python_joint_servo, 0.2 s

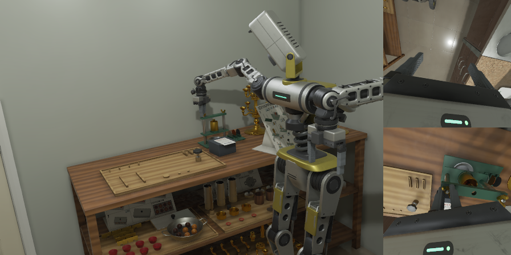R joints 49 113 -80 63 -62 73 14, 136 -734 201, 0 0 -100, -91 -41 -1, 14. L joints 33 114 -30 118 110 -85 15, 286 442 299, 0 0 -100, 0 100 0, 110. Torso joints 487. Base. Camera 1091 1279 774, -38 -88 -28, -90 42 -9
right.servo_j([0.850, 1.968, -1.390, 1.103, -1.089, 1.266, 0.237])
right.gripper.move(0.014)
left.servo_j([0.581, 1.988, -0.523, 2.067, 1.920, -1.492, 0.261])
left.gripper.move(0.110)
torso.move(0.487)
base.move(0.000, 0.000, 0.000)

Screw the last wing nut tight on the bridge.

right.servo_j([0.774, 1.975, -1.371, 1.107, -1.035, 1.235, 0.702])
right.gripper.move(0.008)
